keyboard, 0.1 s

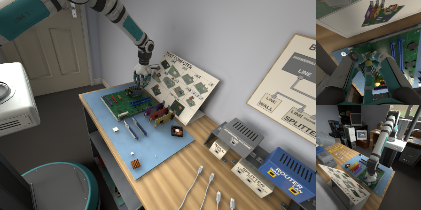R -23 505 809, -1 100 0, -55 0 -83, 12, tips 0 -14 147, 14 -5 147, 9 12 147, -9 12 147, -13 -4 147. Base. Camera 581, 11 62 77, 99 -17 0

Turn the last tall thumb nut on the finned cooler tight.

> x12 thumb 0 -2 0 index 1 0 1 middle 2 1 1 ring -1 1 1 little -2 0 1
